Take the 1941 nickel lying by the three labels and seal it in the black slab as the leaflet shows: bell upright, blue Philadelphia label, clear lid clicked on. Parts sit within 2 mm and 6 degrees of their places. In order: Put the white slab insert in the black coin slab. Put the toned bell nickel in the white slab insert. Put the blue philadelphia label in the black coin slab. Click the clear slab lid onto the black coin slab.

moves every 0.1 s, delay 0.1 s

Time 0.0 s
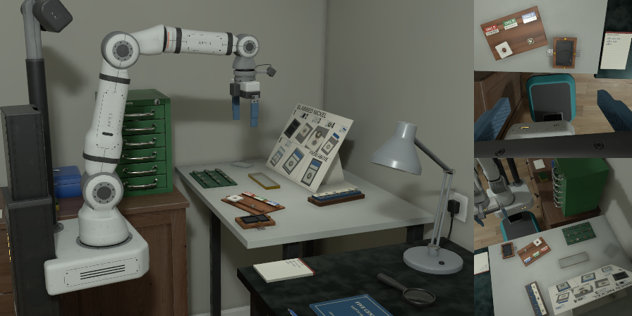C514 R507586709500600500545500411110e419527677

hold
B503500498
B512500494
B523500488
B533499481
B540499475
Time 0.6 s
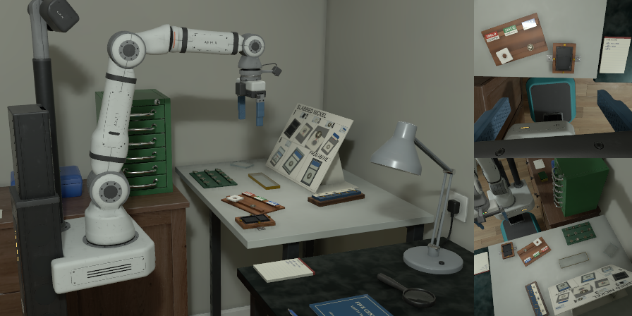C514 R513586710500600500544500410110e423527679

B543499472
R500500500 B543498471
R500500499 B539498472
B532498477
B521497485
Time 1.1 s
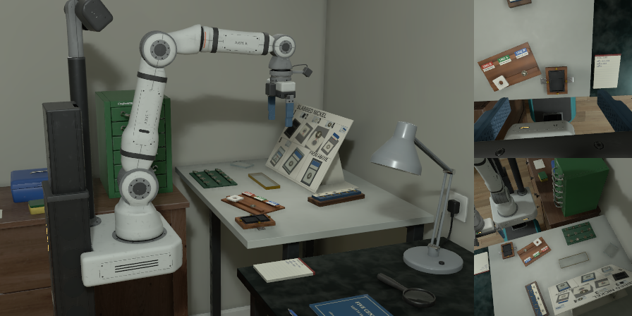C514 R536587710500600500537500407110e443527686

B510496494
R498499500
hold
hold
hold
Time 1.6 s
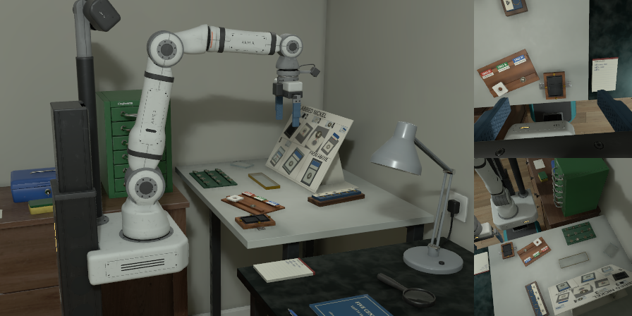C514 R540586710500600500536500407110e449527688

hold
R495506505500498500460 B500500500
R489514511500497500460
R481523519500495500460
R476530524500492500500
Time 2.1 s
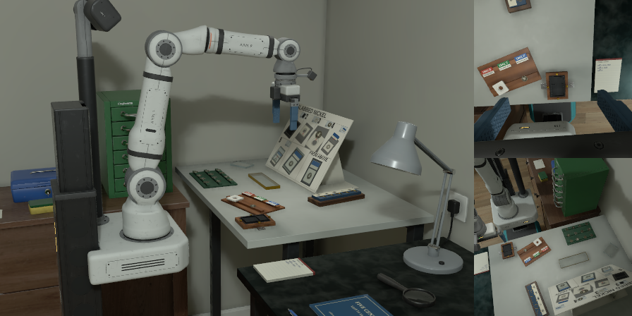C514 R536590713500600500539500408106e447527688

R473535527500491500460
R471537529501491500468
R471537529501491500500
R471536529500491500500
R471536529500491500500
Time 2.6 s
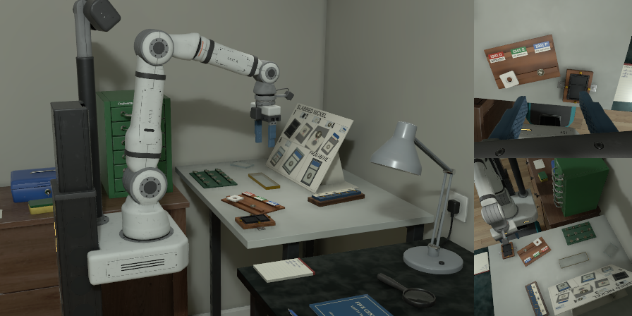C514 R521610728500600499553499415061e441526688

R471536529501491500500
R471536528501491501500
R472537528501491501500
R473538528501491500500
R475538525501491500500
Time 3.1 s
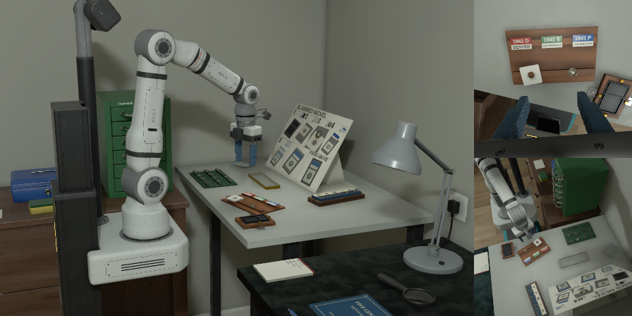C514 R506629743500600500567500426060e441527691

R482537518500494500500
R490535511500497500500
R495529505
R498522502
R500512501
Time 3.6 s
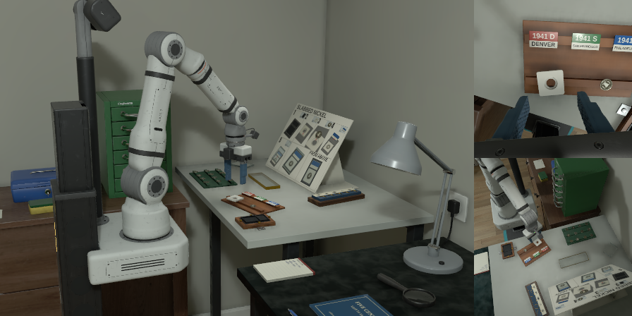C514 R499647750500600500572499431060e447528699

hold
hold
hold
R500508500
R499516501
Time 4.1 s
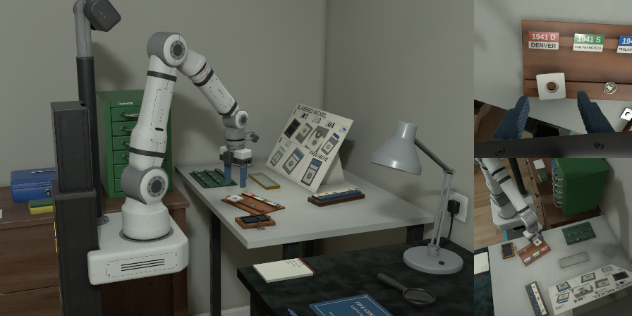C514 R499650750500600500572500431060e449529701

R499522501
R499522501500499500500
R500519500
R500514500
R500507500
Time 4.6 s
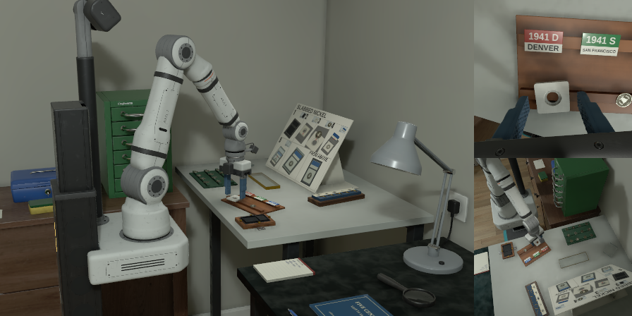C514 R499660750500600500573500432060e454531707

hold
hold
R500500500500500500482
R500500500
hold
hold
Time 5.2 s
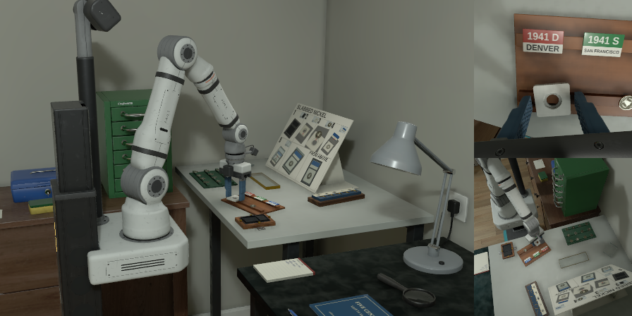C514 R498661750500600500573500432049e455532708

hold
hold
R500498500
R500492499
R501485495501501500500
R504484481500505500500
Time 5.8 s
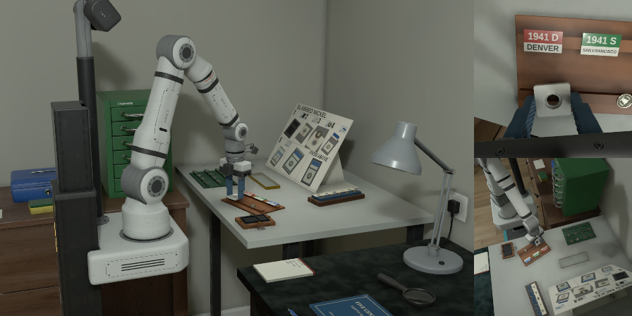C514 R499659750500600500573500432043e455531707

R508488467500509500500
R511494457500512500500
R512498452500513500500
R512500451499513500500
R512500450499513500500
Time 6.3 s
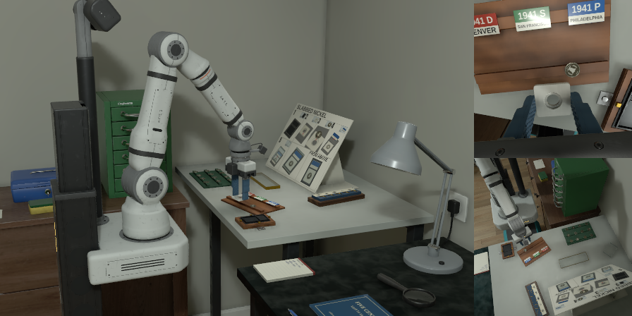C514 R504655730500600501559501419043e450528696

R512500450499513500500
R512500450499512500500
R512501454499512500500
R510503460499511500500
R507507473499507500500
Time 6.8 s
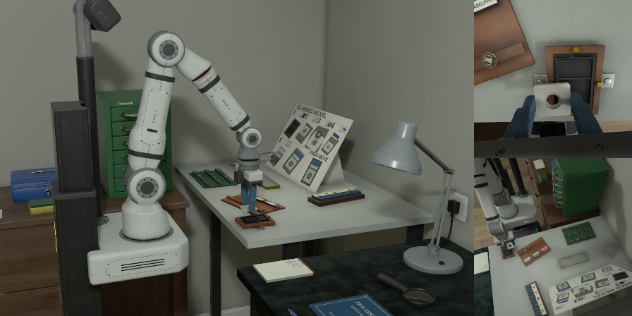C514 R510655705500600501539501408043e449528689

R504511487
R502509496
hold
hold
hold
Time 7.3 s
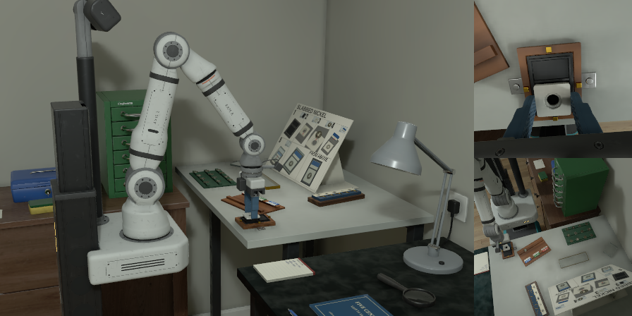C514 R512659700500600500535500406043e453528688

R499502499
R499504499500499499500
R499504499
hold
hold
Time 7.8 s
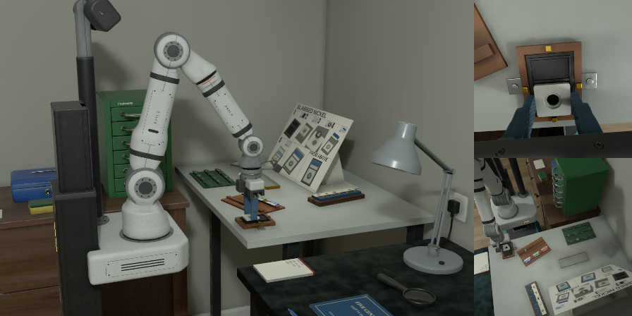C514 R511660700500600500536500407043e453528688

hold
R500500501
hold
R500501501
R500502500
R500503500
R500503500
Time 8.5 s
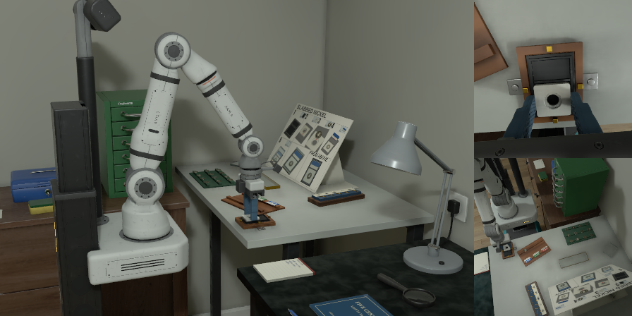C514 R511660700501600500536500407043e454529688

R500503500
hold
R500500500
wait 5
R500500500500500500507
hold
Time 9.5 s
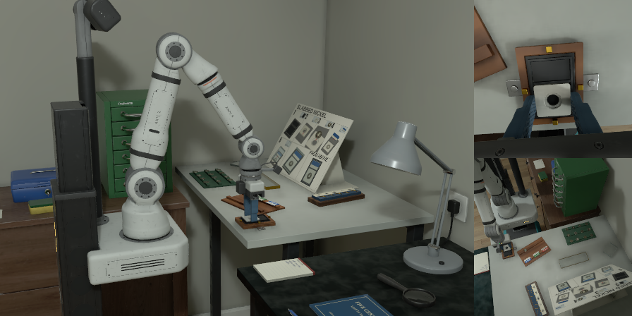C514 R511661700500600500536500407043e455529688

hold
hold
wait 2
R500492502500500500479
R500486507500498500500
R502487522500489500500
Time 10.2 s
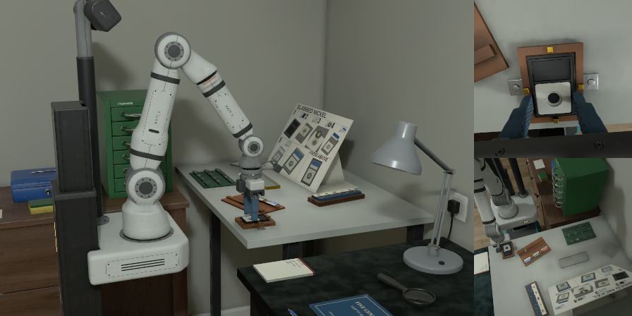C514 R511659701500600500536500407050e454529688

R503492537500480501500
R505497547500475501500
R504499550501474500500
R504501548501475500500
R503503542501478500500
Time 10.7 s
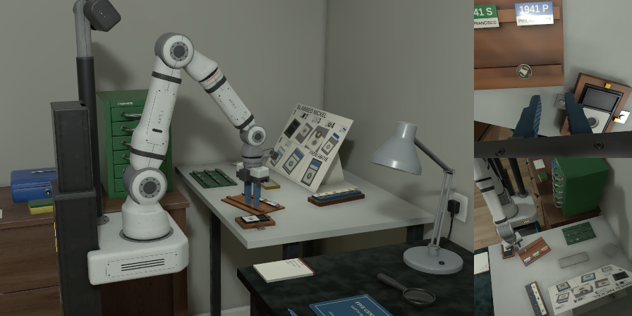C514 R513656722500600500569500427029e455529694

R502508527501486500500
R502511513501494500500
R501508504500498500500
hold
hold
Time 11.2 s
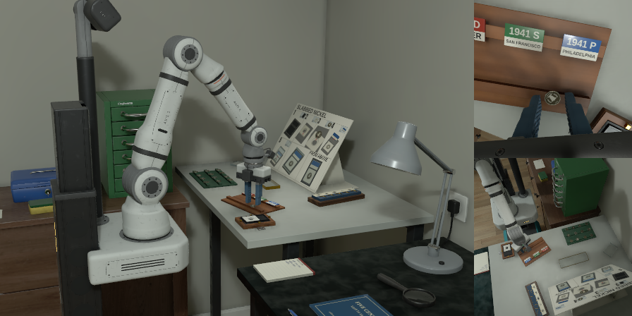C514 R514660732500600500581500441029e460532700

hold
hold
R500502500
R499503500
R499504500
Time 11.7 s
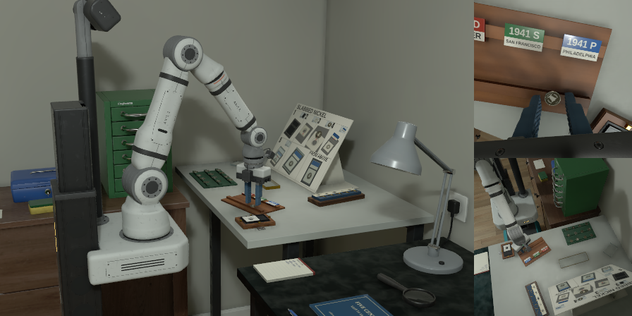C514 R514660732500600500580500441029e460532701

R499504499
R500504499
R500503500
R500502500
R500501500
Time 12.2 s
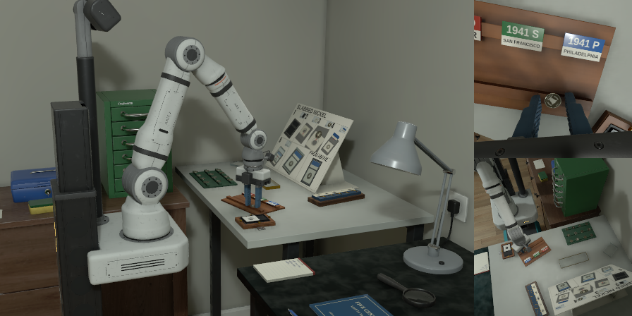C514 R514662732500600500580500441029e461532701

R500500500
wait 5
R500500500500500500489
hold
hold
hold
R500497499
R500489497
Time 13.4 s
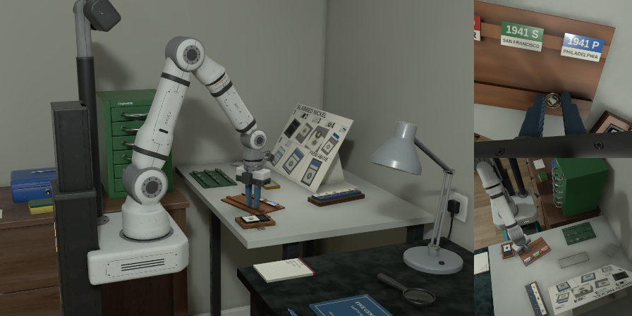C514 R514662732500600500580500441020e462532701

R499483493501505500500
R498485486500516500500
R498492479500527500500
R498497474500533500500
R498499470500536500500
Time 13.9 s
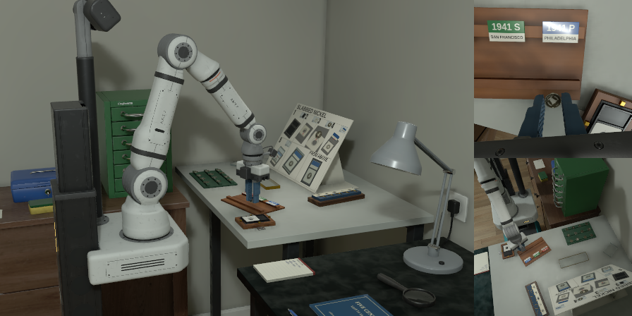C514 R513656726500600500566500425021e456530696

R498500469500536500500
R498500469500536501500
R497499469499536501500
R497500470499535500500
R498502473499533500500
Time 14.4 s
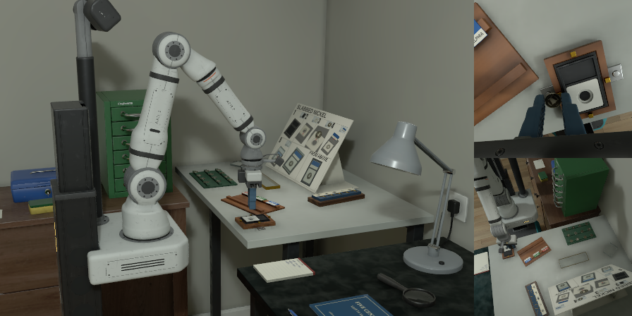C514 R512656710499600501505501400020e452528690

R499504478500527500500
R499509486500516500500
R499510493
R500506498499501500500
hold
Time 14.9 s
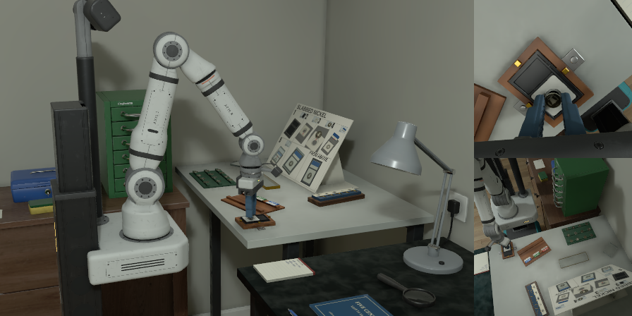C514 R511659700500600501466501406020e453528688

hold
R500501500500499500500
R500502500500498500500
R500503500
R500503500
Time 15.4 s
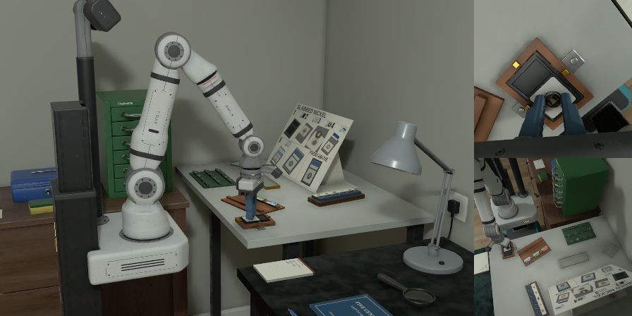C514 R511660700500600500467500406020e454529688

hold
hold
hold
R500500500500500500506
hold
hold
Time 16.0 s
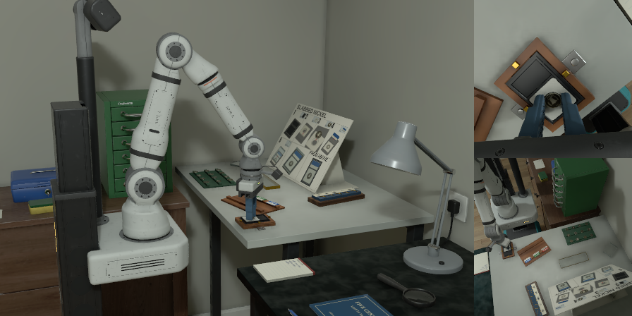C514 R511661700500600500468500405025e455529688

hold
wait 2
R501492502500499500526
R503485507500497500500
R509486520500486500500
R517493533500475500500
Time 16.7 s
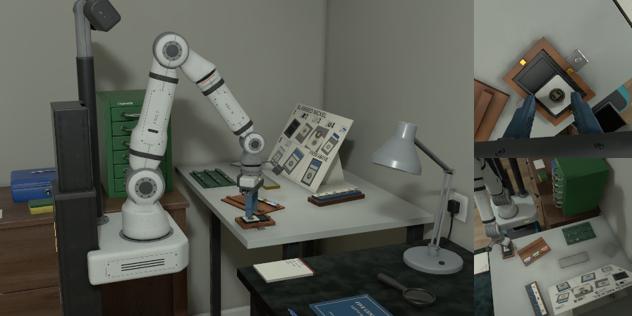C514 R512657702500600500472500404049e453528688

R522498542500468500500
R523499545501465500500
R523500546501465500500
R523501546501466500500
R522501543500467500500
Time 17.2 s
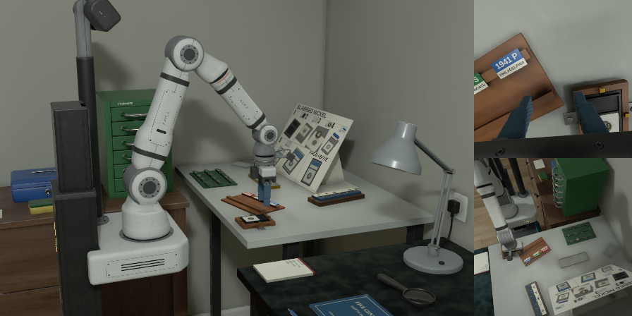C514 R524656725500600500531500405052e462531696

R519502537500471499500
R512507524501482499500
R506511512501492500500
R502508503
hold
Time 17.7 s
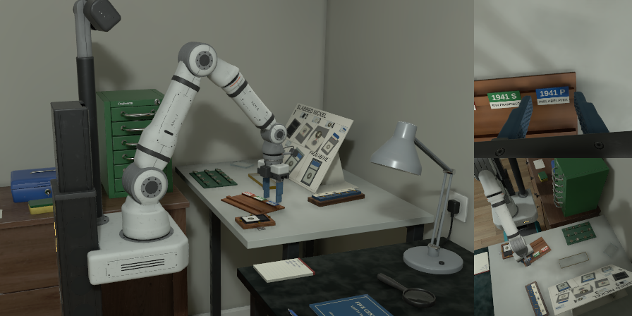C514 R531659739500600500563500422052e471536705

hold
hold
R500500500
R500502500
R500504500
R500505500
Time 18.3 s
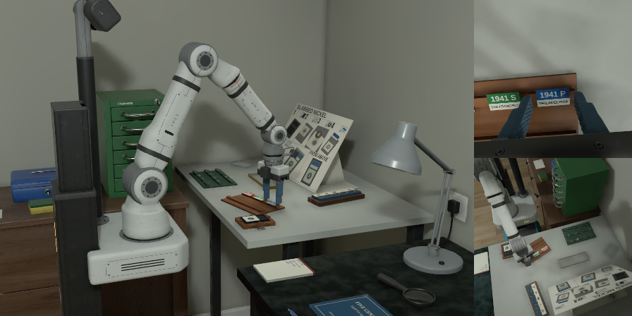C514 R531660739500600500562500422052e471537706

R500505500
R500504500
R500503500
R500502500
R500500500
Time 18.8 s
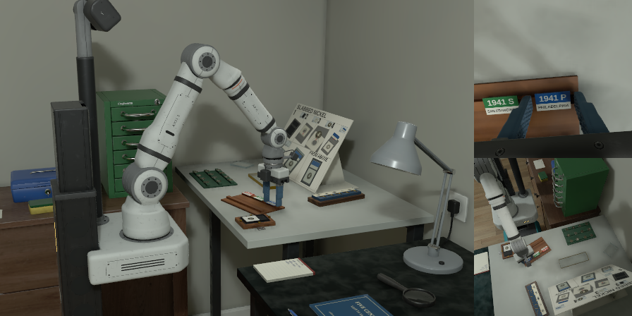C514 R531662739500600500562500422052e473538706

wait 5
R500500500500500500489
hold
hold
hold
R500499500
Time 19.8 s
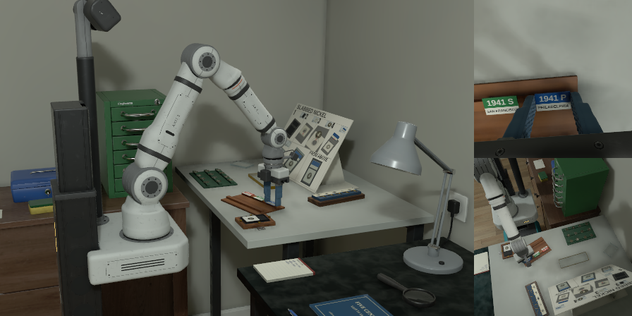C514 R531662739500600500562500422044e473538706

R499493499
R498487496
R495485486500503500500
R492487473500507500500
R489492463500510500500
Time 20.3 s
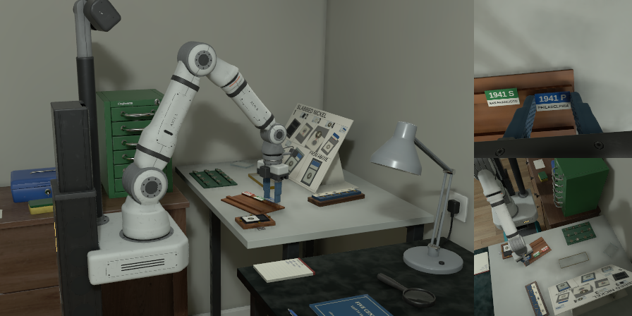C514 R530658736500600500561500421043e469536704

R487497457500511500500
R487500455500512500500
R487500455500512500500
R487501459499511500500
R489503465499509500500
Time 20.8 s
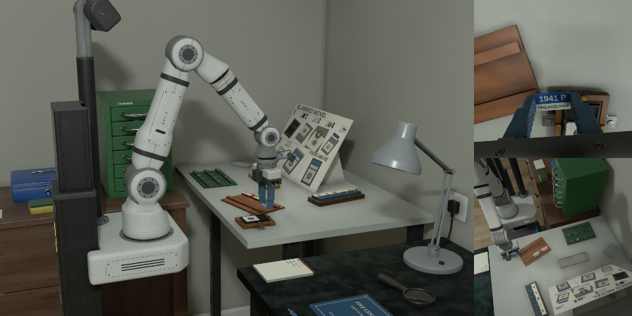C514 R523656714500600501544501410043e461531693

R493507477499506500500
R497510488
R499508496
R500503499
hold
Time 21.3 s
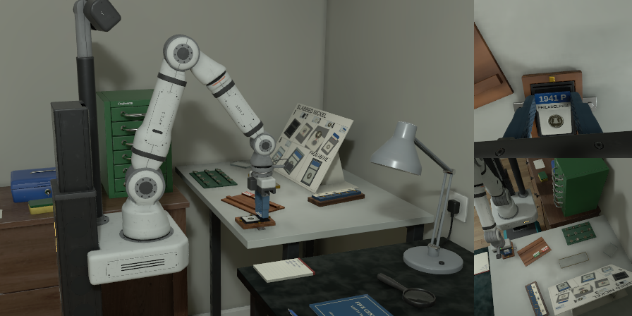C514 R520659703500600500535500406043e460530690

hold
R501502500
R501503500
R501503500
R500502500
